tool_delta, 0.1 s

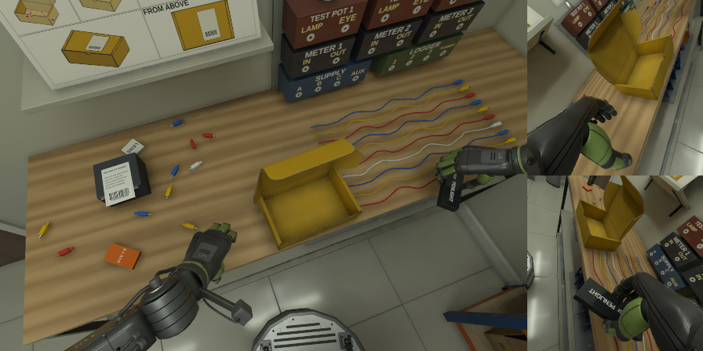R 475 635 280, 1 100 0, -92 1 39, 37, tips 15 19 124, 21 70 125, 4 71 125, -13 70 121, -27 68 109. L -97 618 91, 0 100 0, -27 0 -96, 73, tips 15 -3 125, 21 -91 125, 4 -92 126, -12 -92 121, -27 -89 109. Base. Camera 1539, -1 90 43, 100 1 0

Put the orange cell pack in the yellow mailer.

R501501499500500500485t500518497i499488497m500496499r500499500l500500500 L450513503500500500499t500500500i500500500m500500499r500500500l499497499 B500500500
